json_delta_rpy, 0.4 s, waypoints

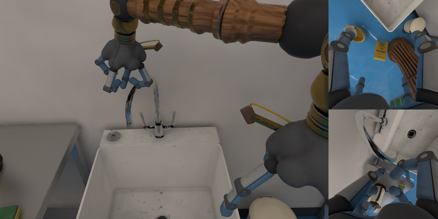R 951 -495 1228, 20 -21 -96, 40 91 -11, 15, tips 0 0 179, 34 0 132, 0 34 132, -34 0 132. L 588 -19 1256, 0 0 -100, 0 -100 0, 195, tips 0 110 179, 110 0 179, 0 -110 179, -110 0 179. Camera 788 209 1641, 3 -80 -60, -100 -1 -4

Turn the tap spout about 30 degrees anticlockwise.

{"right": {"position": {"x": 14.0, "y": -23.8, "z": -33.4}, "rotation": {"roll": -0.5, "pitch": 2.4, "yaw": 1.7}, "thumb": {"thumb_x": 0.0, "thumb_y": 0.2, "thumb_z": -0.1}, "index": {"index_x": -0.1, "index_y": 0.2, "index_z": 0.1}, "middle": {"middle_x": 0.0, "middle_y": 0.3, "middle_z": -0.2}, "ring": {"ring_x": -0.1, "ring_y": 0.0, "ring_z": -0.1}}, "left": {"position": {"x": 0.0, "y": -0.8, "z": 0.0}}}
